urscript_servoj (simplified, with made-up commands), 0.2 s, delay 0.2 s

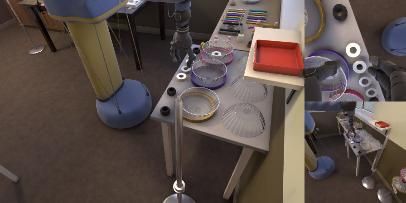R joints 95 31 -113 109 -70 -3 6, 696 -119 849, 1 0 -100, -94 34 -1, 68, tips 0 -46 176, 15 45 178, -15 45 178. Torso joints 729. Base. Camera 1082 -972 1500, -42 56 -71, 85 51 -10
servoj([1.6547, 0.5417, -1.9683, 1.8967, -1.2155, -0.0573, 0.1078])
rq_move(141)
set_thumb([0.000, -0.046, 0.176])
set_index([0.015, 0.045, 0.178])
set_middle([-0.015, 0.045, 0.178])
set_torso([0.729])
set_base([0.000, 0.000, 0.0000])

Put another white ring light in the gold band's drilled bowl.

servoj([1.5878, 0.5666, -1.9858, 1.8548, -1.1757, -0.1085, 0.1099])
rq_move(140)
set_base([0.000, 0.000, -0.0005])
